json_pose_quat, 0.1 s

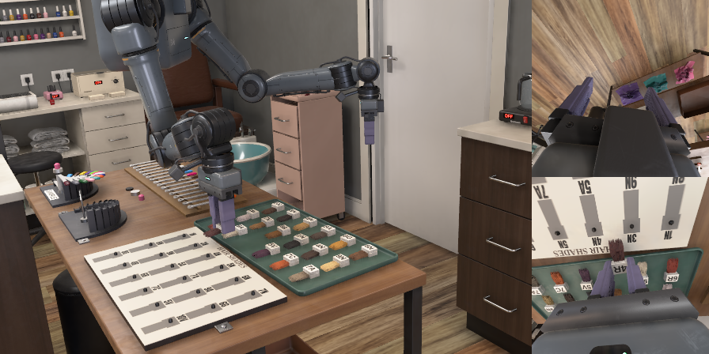R 295 -531 54, 0 0 -100, -68 73 0, 25. L 613 183 56, 0 0 -100, 0 -100 0, 94. Base. Camera 573 -1651 511, -15 94 -30, 99 14 -7
{"right": {"position": [0.295, -0.531, 0.054], "rotation": [0.002, -0.367, 0.930, 0.000], "gripper": 0.025}, "left": {"position": [0.613, 0.183, 0.056], "rotation": [0.000, 1.000, 0.000, 0.000], "gripper": 0.094}, "base": [0.000, 0.000, 0.000]}

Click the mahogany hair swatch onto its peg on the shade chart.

{"right": {"position": [0.257, -0.555, 0.054], "rotation": [-0.002, -0.358, 0.934, -0.001], "gripper": 0.001}, "left": {"position": [0.614, 0.183, 0.056]}}
